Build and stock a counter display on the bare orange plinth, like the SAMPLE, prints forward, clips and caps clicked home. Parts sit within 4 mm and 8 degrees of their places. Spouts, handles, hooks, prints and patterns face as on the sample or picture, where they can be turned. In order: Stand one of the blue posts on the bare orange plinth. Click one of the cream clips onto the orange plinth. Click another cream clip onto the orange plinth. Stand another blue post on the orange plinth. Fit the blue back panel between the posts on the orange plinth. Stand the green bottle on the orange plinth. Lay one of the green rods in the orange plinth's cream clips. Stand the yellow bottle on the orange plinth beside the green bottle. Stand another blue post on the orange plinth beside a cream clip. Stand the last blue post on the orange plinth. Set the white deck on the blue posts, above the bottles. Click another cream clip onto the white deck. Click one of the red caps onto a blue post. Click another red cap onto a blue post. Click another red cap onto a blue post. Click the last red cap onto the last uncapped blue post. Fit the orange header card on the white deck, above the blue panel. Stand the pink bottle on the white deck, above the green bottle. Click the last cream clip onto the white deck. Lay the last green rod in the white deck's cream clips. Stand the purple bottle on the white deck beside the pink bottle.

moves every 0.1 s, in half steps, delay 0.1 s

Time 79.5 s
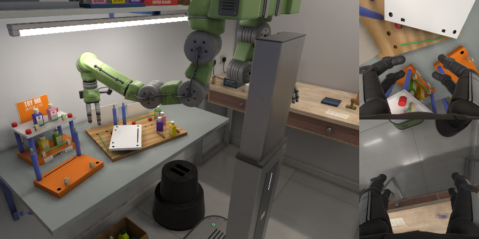C526 R664638621500600500440500580126t518426647i518574647m482574647r482426647e607593573 L409632520499600500528500404057t518543644i518470632m482467634r482532633e479592496

L500516513500528500500t500490488i500510499m500511496r500490497
L498514513500528500500t500489489i500512500m500510499r500489499
L498514513500528500500t500490493i500507500m500512500r500488500
L499514512500528500500t500493497i500505500m500505500r500495500
L499516512502528501500t500494499i500504500m500505500r500495500
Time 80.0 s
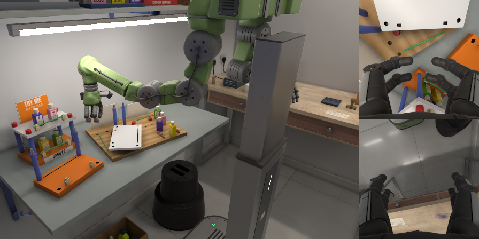C526 R664638621500600500440500580126t518426647i518574647m482574647r482426647e607593573 L408637524499600500501500400029t518528631i518482631m482481631r482517630e479593497

L499514512502528501500t500495500m500504500
L498514513500528500500t500493500i500502500
L498514513500530500500t500494500
L500516513500530500500t500494500
L499516512500530500500t500495500
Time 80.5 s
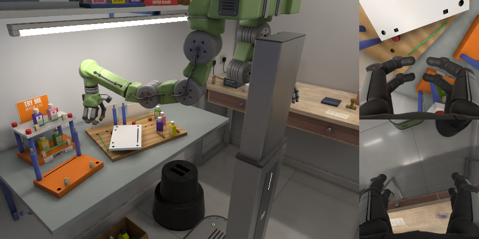C526 R664638622500600500440500580126t518426647i518574647m482574647r482426647e607593573 L408641528500600500474500403017t518519631i518485631m482485631r482515630e478593499

L499514512500528500500t500499499i500503499m500503499r500497499
L499514512500528500500t500497498i500506497m500506497r500494497
L500516513500530500500t500499500i500499500m500499500r500500501
L499516514502530501500i500498501m500498501r500502501
L498514513502528501500
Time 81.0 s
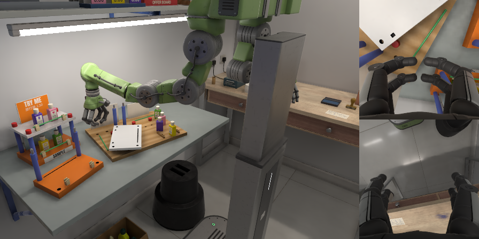C526 R664638621500600500440500580126t518426647i518574647m482574647r482426647e607593573 L407646532500600500449500414012t518515630i518487630m482487630r482513630e477593501

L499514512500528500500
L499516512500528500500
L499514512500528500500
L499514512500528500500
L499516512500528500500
